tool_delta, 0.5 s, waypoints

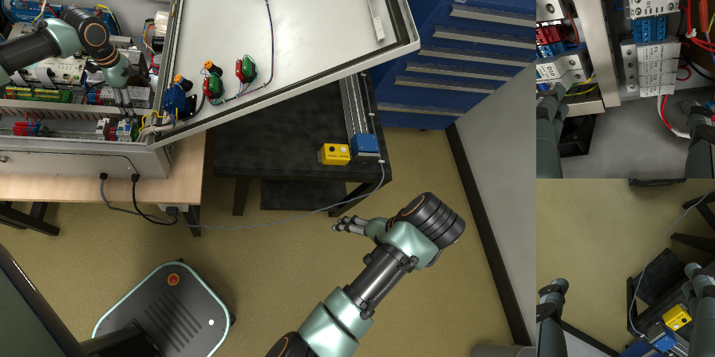R 323 621 112, 0 100 0, -73 0 69, 126, tips 0 -75 146, 12 74 147, -12 74 147. L -278 698 539, 21 98 4, 15 -7 99, 126, tips 0 75 145, 12 -74 147, -12 -74 147. Camera 1535, 14 91 40, 99 -15 0

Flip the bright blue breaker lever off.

R500500500500500500500 L498479505500500500500
